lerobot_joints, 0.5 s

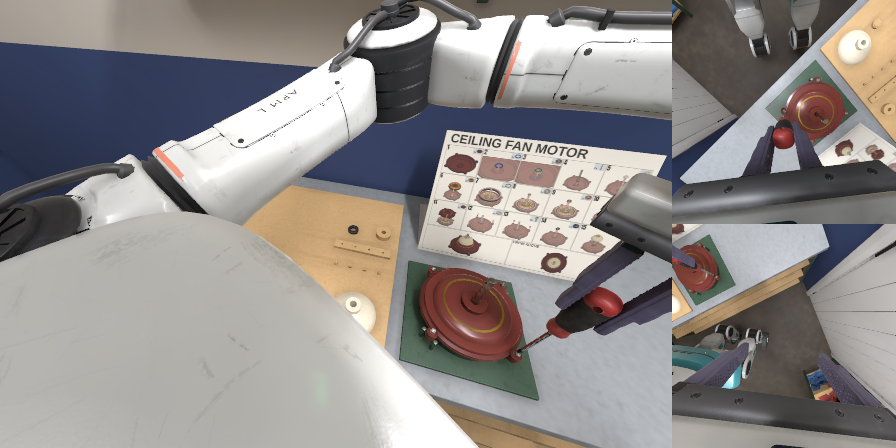R joints 18 132 14 105 -40 107 -159, 272 -379 430, 0 0 -100, 0 -100 0, 128. L joints 104 4 -90 77 103 -94 -108, 455 -40 226, 0 0 -100, 3 100 0, 31. Torso joints 357. Base. Head 49 46. Camera 123 61 527, 45 53 -72, 76 -65 0
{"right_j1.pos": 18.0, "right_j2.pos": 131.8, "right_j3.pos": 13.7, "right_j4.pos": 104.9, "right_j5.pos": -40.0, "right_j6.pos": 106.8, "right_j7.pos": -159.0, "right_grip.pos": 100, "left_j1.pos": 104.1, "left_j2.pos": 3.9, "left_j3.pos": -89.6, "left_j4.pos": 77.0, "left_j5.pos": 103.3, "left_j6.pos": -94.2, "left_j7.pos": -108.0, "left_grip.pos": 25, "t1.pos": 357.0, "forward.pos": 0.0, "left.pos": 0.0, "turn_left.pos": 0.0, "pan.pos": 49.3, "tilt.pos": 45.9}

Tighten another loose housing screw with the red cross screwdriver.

{"right_j1.pos": 18.1, "right_j2.pos": 131.7, "right_j3.pos": 13.5, "right_j4.pos": 105.2, "right_j5.pos": -40.1, "right_j6.pos": 106.6, "right_j7.pos": -158.9, "right_grip.pos": 100, "left_j1.pos": 107.2, "left_j2.pos": 3.7, "left_j3.pos": -93.9, "left_j4.pos": 77.0, "left_j5.pos": 107.1, "left_j6.pos": -91.2, "left_j7.pos": -48.1, "left_grip.pos": 0, "t1.pos": 358.2, "forward.pos": -0.1, "left.pos": 0.0, "turn_left.pos": 0.0, "pan.pos": 49.1, "tilt.pos": 45.9}
